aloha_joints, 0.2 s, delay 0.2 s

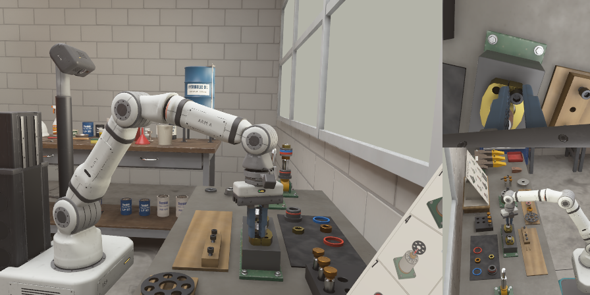R joints 16 30 75 0 75 50, 636 -163 93, 0 0 -100, -91 -41 0, 15. Torso joints 277. Base. Camera 679 -957 397, -16 98 -13, 99 17 2
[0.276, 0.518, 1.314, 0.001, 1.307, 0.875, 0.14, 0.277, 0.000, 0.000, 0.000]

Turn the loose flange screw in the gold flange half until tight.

[0.277, 0.514, 1.322, 0.000, 1.303, 1.294, 0.00, 0.277, 0.000, 0.000, 0.000]
